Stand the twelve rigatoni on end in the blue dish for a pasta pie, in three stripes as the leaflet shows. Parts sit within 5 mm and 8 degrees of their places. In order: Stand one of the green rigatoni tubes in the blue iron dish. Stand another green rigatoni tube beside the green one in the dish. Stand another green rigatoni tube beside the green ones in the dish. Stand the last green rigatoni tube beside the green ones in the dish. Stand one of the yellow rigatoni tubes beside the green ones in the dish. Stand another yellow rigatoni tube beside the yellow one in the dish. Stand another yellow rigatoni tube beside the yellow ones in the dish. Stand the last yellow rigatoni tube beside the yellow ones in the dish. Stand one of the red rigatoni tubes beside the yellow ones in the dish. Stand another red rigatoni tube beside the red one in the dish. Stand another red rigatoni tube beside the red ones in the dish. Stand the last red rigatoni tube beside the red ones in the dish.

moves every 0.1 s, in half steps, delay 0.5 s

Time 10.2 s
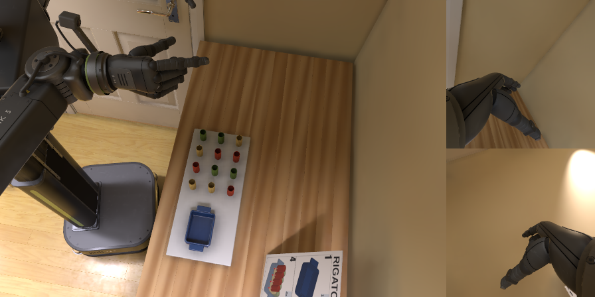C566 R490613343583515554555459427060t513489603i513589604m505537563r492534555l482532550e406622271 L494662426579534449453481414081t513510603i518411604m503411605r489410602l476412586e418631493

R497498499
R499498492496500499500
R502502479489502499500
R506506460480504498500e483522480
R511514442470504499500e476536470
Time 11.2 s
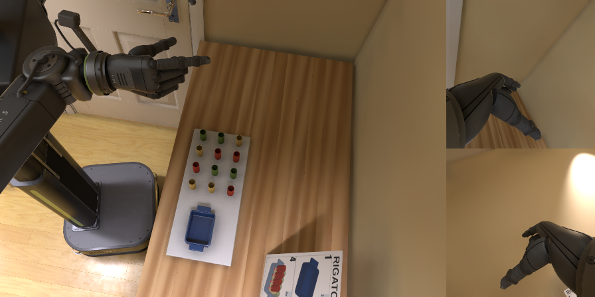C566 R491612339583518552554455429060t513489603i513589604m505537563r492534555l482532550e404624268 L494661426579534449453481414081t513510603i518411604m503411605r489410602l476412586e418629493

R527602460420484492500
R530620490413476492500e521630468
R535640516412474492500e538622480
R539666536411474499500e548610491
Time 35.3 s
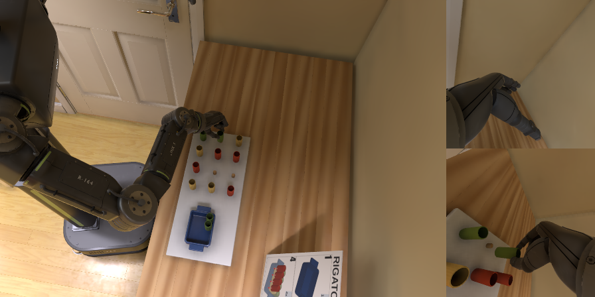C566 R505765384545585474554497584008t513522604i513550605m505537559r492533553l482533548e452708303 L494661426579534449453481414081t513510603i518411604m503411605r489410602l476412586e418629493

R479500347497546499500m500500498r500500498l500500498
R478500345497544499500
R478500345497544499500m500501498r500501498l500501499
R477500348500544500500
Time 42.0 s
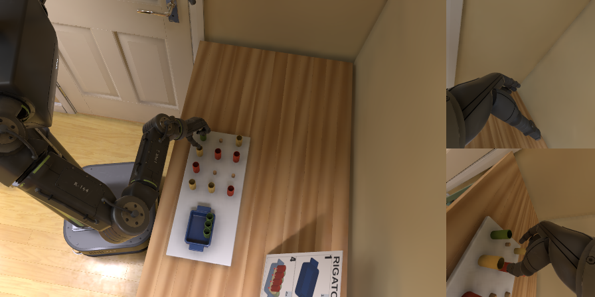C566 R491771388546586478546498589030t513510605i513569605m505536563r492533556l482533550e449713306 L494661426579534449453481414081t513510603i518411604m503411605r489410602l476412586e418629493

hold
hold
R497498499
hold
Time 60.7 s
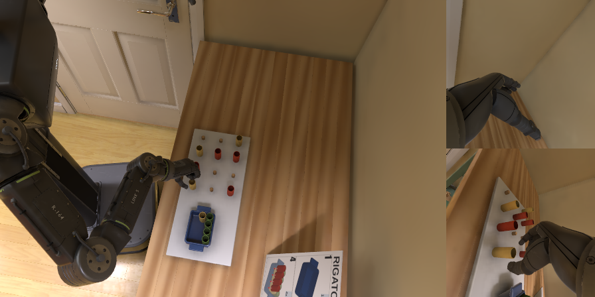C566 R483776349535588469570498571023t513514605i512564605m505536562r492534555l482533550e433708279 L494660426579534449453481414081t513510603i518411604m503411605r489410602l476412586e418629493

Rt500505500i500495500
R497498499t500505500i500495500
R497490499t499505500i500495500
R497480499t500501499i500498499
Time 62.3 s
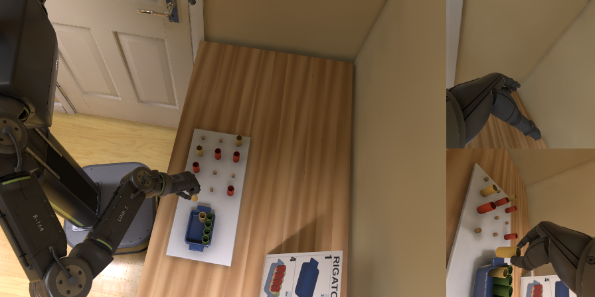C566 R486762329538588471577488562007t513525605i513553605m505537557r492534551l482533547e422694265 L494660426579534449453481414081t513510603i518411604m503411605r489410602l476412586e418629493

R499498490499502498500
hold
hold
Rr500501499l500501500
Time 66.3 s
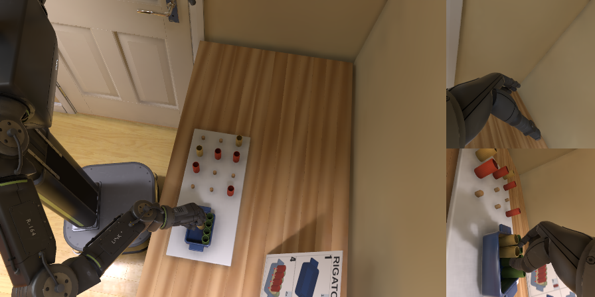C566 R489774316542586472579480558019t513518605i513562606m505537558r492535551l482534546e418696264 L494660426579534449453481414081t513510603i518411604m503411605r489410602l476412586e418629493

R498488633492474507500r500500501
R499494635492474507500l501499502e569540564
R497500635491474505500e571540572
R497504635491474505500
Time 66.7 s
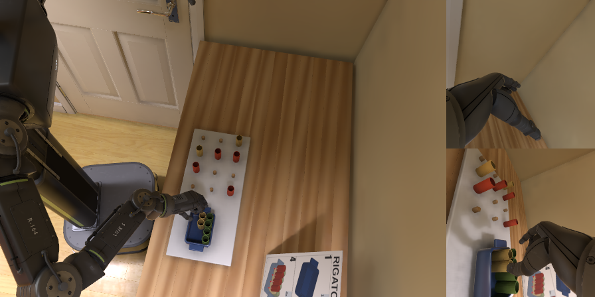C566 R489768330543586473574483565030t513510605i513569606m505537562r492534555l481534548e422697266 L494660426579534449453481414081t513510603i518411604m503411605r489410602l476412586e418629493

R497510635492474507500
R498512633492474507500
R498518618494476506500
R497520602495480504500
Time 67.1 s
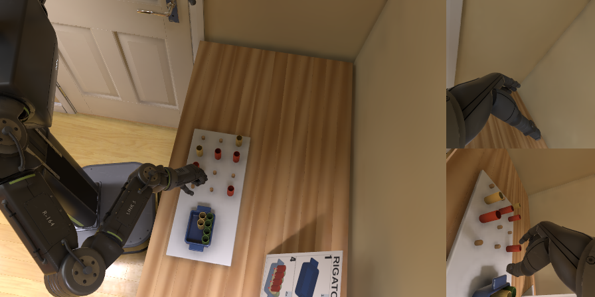C566 R489768348543587475566489574030t513510605i513569606m505536562r492534555l482533550e432703275 L494660426579534449453481414081t513510603i518411604m503411605r489410602l476412586e418629493

R496520575497484503500e532516561
R495516552497488503500
R496510528
hold
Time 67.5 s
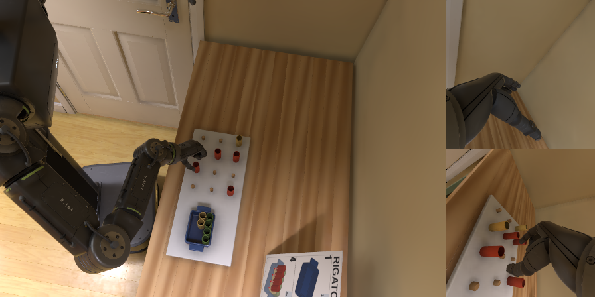C566 R489770368543587476556495583030t513510605i513569606m505536562r492534555l482533550e442709289 L494661426579534449453481414081t513510603i518411604m503411605r489410602l476412586e418629493

R499502504
hold
hold
hold
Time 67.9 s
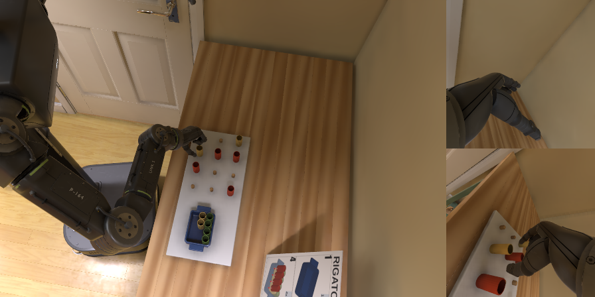C566 R488773378544587478550497587030t513510605i513569606m505536562r492534555l482533550e446711297 L494660426579534449453481414081t513510603i518411604m503411605r489410602l476412586e418629493

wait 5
R497500497
hold
hold
hold
R497510497t500503500i500498500
R497520497t500505500i500495500
R497524497
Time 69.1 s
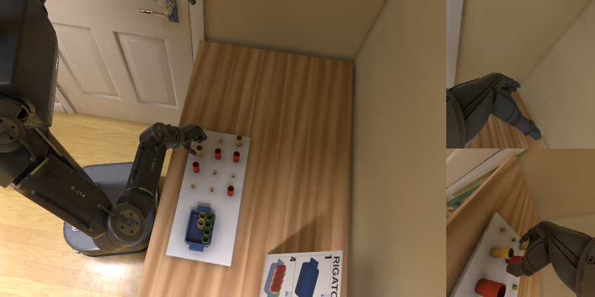C566 R488773379543587478549497587030t513510605i513569606m505536562r492534555l482533550e446712297 L494661426579534449453481414081t513510603i518411604m503411605r489410602l476412586e418629493

R497520499t500505500i500495500
Rt500504500i500494500
Rt500504500i500494500
Rt500505500i500493500
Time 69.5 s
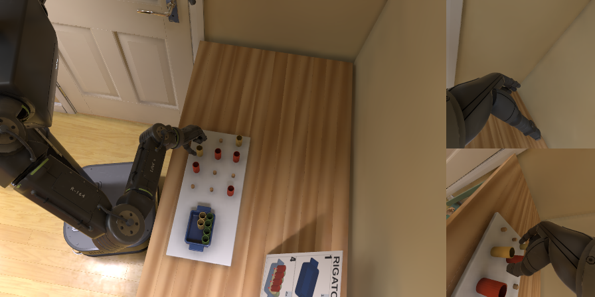C566 R488775378543587478549498587027t513512605i513567606m505536562r492534555l482533550e446712297 L494660426579534449453481414081t513510603i518411604m503411605r489410602l476412586e418629493

Rt500505500i500493500
Rt499505500i500493500
R497498499t499505500i500493500
R497490499t500505500i501493500
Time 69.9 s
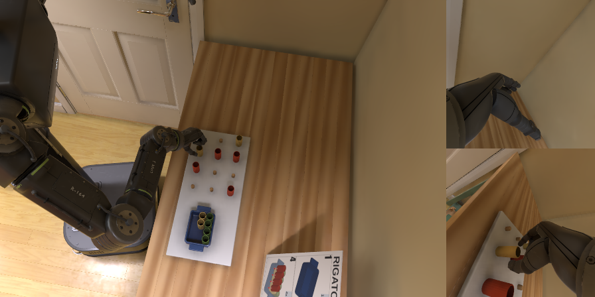C566 R488777378543587478549497587019t513517605i513560606m505536562r492534555l482533550e445713298 L494660426579534449453481414081t513510603i518411604m503411605r489410602l476412586e418629493

R497480499t501504499i501495498
R499458496501502497500t501508498i502491497m500500499r500500499l500500499
R498436486501504497500t501513496i502487495m500500497r500500497l500500498
R497422457503510497500l501500498
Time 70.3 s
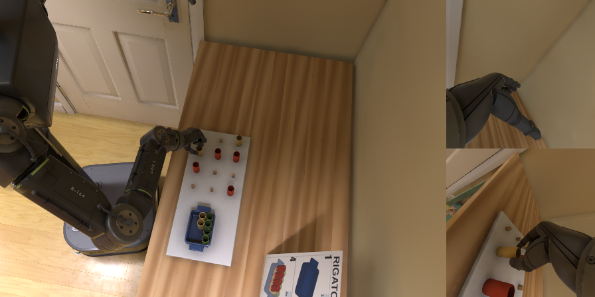C566 R488777378543587478549497587010t513521605i513553606m505536562r492534555l482533550e445713298 L494660426579534449453481414081t513510603i518411604m503411605r489410602l476412586e418629493

R497418423503516497500t501514496i502487495m500500497l501500498e483454428
R494436389505522494500m500500497r500500498l501500498e463450409
R494456368506524494500r500500498e445450400
R494478355508526493500m500500497r500500498l500500498e431452400
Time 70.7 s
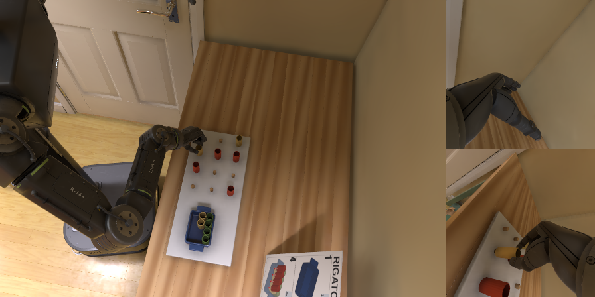C566 R488772378544587478550497587009t513522605i513551606m505537561r492534554l482533549e445712296 L494661426579534449453481414081t513510603i518411604m503411605r489410602l476412586e418629493

R494490349508528493500e422452405
R494498349508528493500m500500498r500500498l500500498e418450413
R494500349506528492500i501487496m500500498r500500498e419448423
R492500349506528492500e421442431
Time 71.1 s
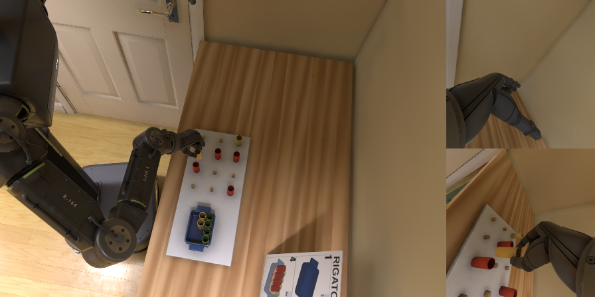C566 R488762364544587476558493581008t513523604i514551605m505537557r492534552l483533547e441705284 L494660426579534449453481414081t513510603i518411604m503411605r489410602l476412586e418629493

R493500351506528492500
R493500359506526494500m500501499r500501499l500501499
R494500374506524494500
R493500399505520494500
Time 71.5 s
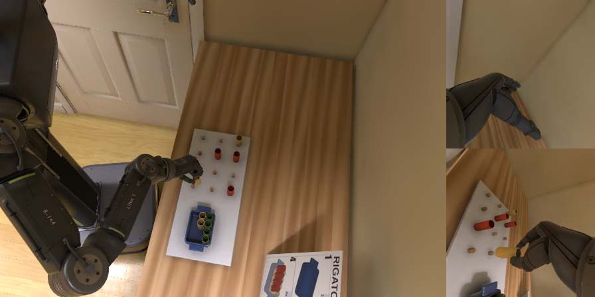C566 R487761341543586474569487572008t513523604i514551605m506537555r492533550l482533545e429697269 L494660426579534449453481414081t513510603i518411604m503411605r489410602l476412586e418629493

R495500426503514495500
R496498455501508497500m500500499r500501499l500501499
hold
hold
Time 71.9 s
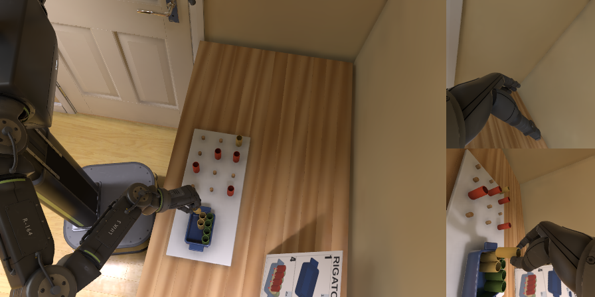C566 R487761319542586471577482561008t513523604i513551606m506538553r492534548l482534544e418688261 L494660426579534449453481414081t513510603i518411604m503411605r489410602l476412586e418629493

hold
Rr499501499
hold
hold
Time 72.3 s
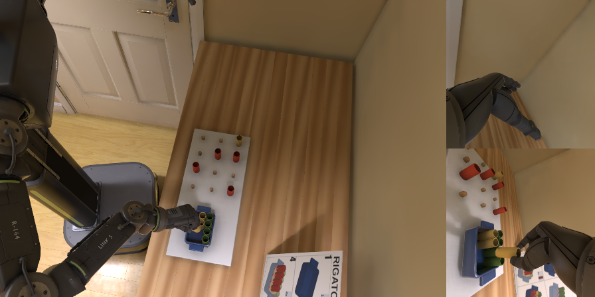C566 R487761309542586470580480556008t513523604i513551606m506538553r492535548l482535543e413685259 L494660426579534449453481414081t513510603i518411604m503411605r489410602l476412586e418629493

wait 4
R499498503
hold
hold
hold
R499514503498502501500t501511497i502487496
R499530504t501509498i502489497
R499548504497500499500t501508498i502490497
R499556504497500499500t500507498i501491497m500500501r500500501l500500501
R499558503i501492497m500500502
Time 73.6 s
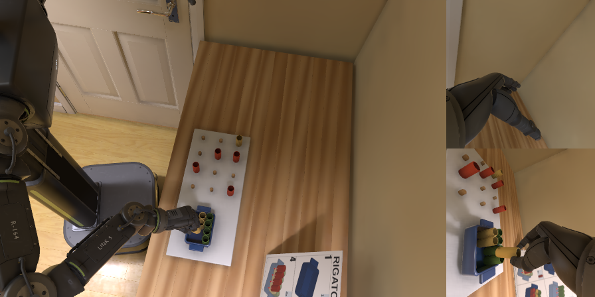C566 R487761309542586470581480556008t513523604i513551606m506538552r491536547l482535542e413685259 L494660426579534449453481414081t513510603i518411604m503411605r489410602l476412586e418629493

R499554503t501507499i501493498r500500502l501499502
R504544505t501507499i501494498m500500502
R506530506r500499502
R506516506m500499502l500500501
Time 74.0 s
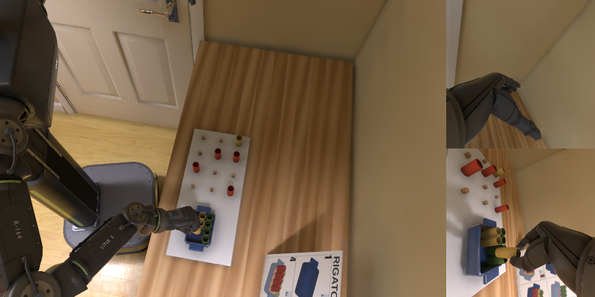C566 R487767309542585469581480555009t513523605i513551606m506538552r491536547l482535543e415689260 L494660426579534449453481414081t513510603i518411604m503411605r489410602l476412586e418629493

R504508505t500506499
hold
hold
Ri501494499m500500501r500500501
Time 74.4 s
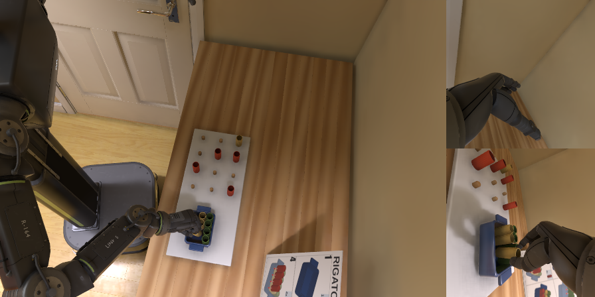C566 R487774310542585468581481555009t513522605i513551606m506538555r491536549l482534544e417694262 L494660426579534449453481414081t513510603i518411604m503411605r489410602l476412586e418629493

Rl501500501
Rt500505499i500496499l500500501
Rt500501500i500498499r500500499l500499500
R498500501t500499500i500500499m500500499r500500499l500500499
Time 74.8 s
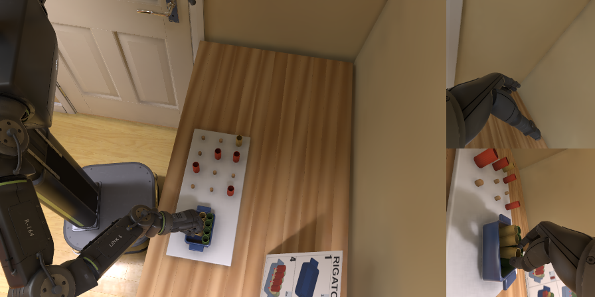C566 R488776310542585468581481555009t513522605i513551606m506537556r491535550l482534545e417695263 L494660426579534449453481414081t513510603i518411604m503411605r489410602l476412586e418629493

Rt500498500i500501500
Rt500498500i500502500
R496492499t500498500i500503500
R494482502t500495500i500507500m500500501r500500501l500500501
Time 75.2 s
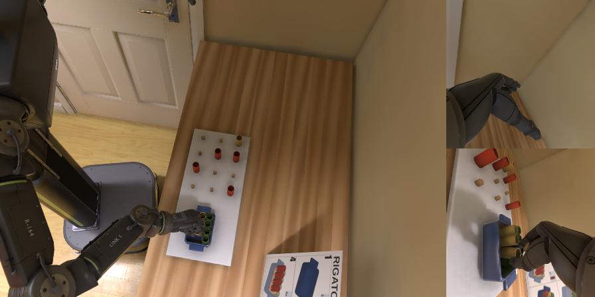C566 R488776310542585468581481555009t513522605i513552606m506537557r491535551l482534546e417695263 L494660426579534449453481414081t513510603i518411604m503411605r489410602l476412586e418629493

R500470515500498500500t500491500i500512500m500500502r500500502l500500502
R512462536499494503500t500490500i500513500r500500503
R528462569497488503500t500494499m499500505l500500502e538502515
R542466598495484506500
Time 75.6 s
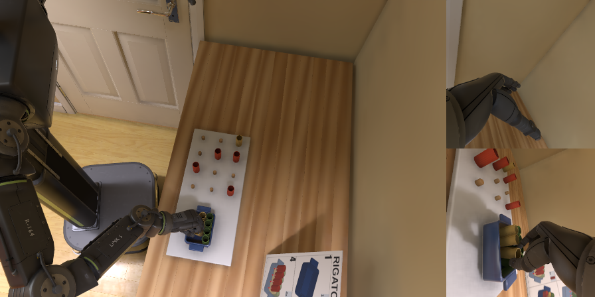C566 R488776310542585468581481555012t513520605i513553606m506537556r491535550l482534545e417695263 L494660426579534449453481414081t513510603i518411604m503411605r489410602l476412586e418629493

R551474620495482506500r500500502l500500501
R555480634495480506500l500500501
R556486637495480506500m500500501
R557490641495478506500r500500501
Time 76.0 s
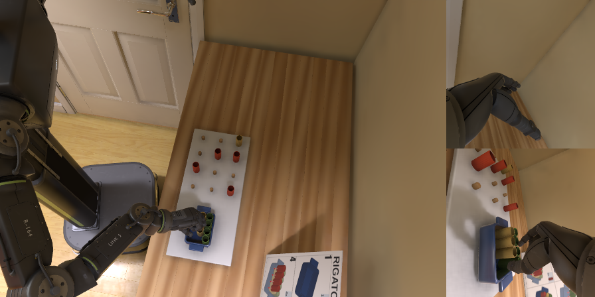C566 R489772313542585468580481557027t513511605i513566606m506537558r492535552l482534547e419694263 L494660426579534449453481414081t513510603i518411604m503411605r489410602l476412586e418629493

R559494641494478506500l501500501e592528592
R559498641494478506500r500499501e593520601
R559502641494478506500
R557504641495478506500l500499501
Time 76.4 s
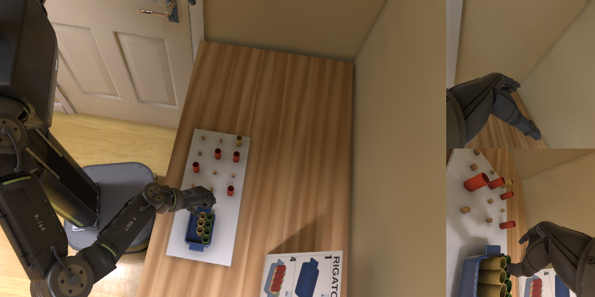C566 R498768333542586471574486565029t513510604i513568606m505536562r492535554l481534548e430699271 L494661426579534449453481414081t513510603i518411604m503411605r489410602l476412586e418629493

R557508641496478508500
R556512637495478506500
R550516625495482506500
R542518606497484503500e543500610
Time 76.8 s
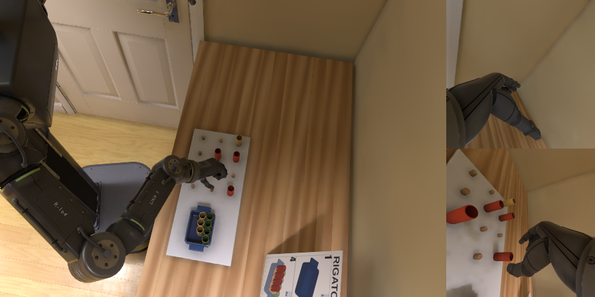C566 R508768355542586472567491574029t513510604i513568606m505536562r492534555l482534549e444703286 L494660426579534449453481414081t513510603i518411604m503411605r489410602l476412586e418629493

R532516580499488503500
R521514554499492503500
R512508530
hold
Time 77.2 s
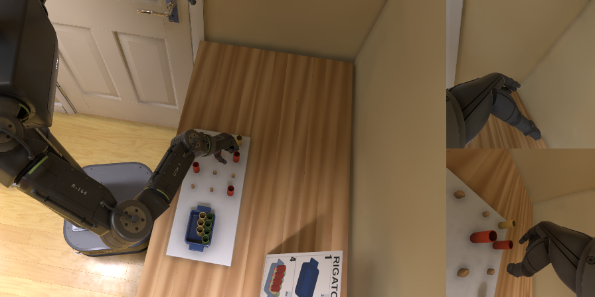C566 R516770374542587474559495580029t513510604i513568606m505536562r492534555l482533550e455705305 L494661426579534449453481414081t513510603i518411604m503411605r489410602l476412586e418629493

R499502504502498499500
R498500501
hold
R499498498500500500500
